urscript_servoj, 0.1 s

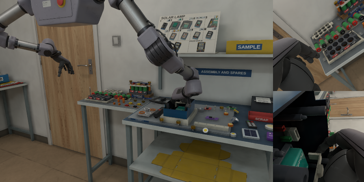R joints -10 38 75 113 -47 -153, 411 -417 87, 75 -1 -66, 9 99 9, 45, tips 14 5 124, 24 84 125, 5 45 63, -12 43 56, -28 41 51. L joints -53 51 136 0 -46 51, 274 360 248, 0 0 -100, -100 0 0, 96, tips 15 12 123, 26 -105 124, 5 -106 125, -16 -106 122, -40 -102 103. Torso joints 639. Base. Camera -745 -742 451, 86 46 -23, 47 -88 -3
servoj([-0.1804, 0.6690, 1.3026, 1.9677, -0.8268, -2.6702]) # right
rq_move(136) # right
set_thumb([0.014, 0.005, 0.124]) # right
set_index([0.024, 0.084, 0.125]) # right
set_middle([0.005, 0.045, 0.063]) # right
set_ring([-0.012, 0.043, 0.056]) # right
set_little([-0.028, 0.041, 0.051]) # right
servoj([-0.9184, 0.8980, 2.3689, 0.0068, -0.8022, 0.8933]) # left
rq_move(0) # left
set_thumb([0.015, 0.012, 0.123]) # left
set_index([0.026, -0.105, 0.124]) # left
set_middle([0.005, -0.106, 0.125]) # left
set_ring([-0.016, -0.106, 0.122]) # left
set_little([-0.040, -0.102, 0.103]) # left
set_torso([0.639])
set_base([0.000, 0.000, 0.0000])

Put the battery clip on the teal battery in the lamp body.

servoj([-0.1819, 0.6697, 1.3068, 1.9620, -0.8247, -2.6629]) # right
rq_move(176) # right
set_thumb([0.016, 0.018, 0.124]) # right
set_index([0.023, 0.073, 0.125]) # right
set_ring([-0.012, 0.042, 0.056]) # right
servoj([-0.9178, 0.8972, 2.3690, 0.0079, -0.8026, 0.8917]) # left
set_base([0.000, 0.000, -0.0001])
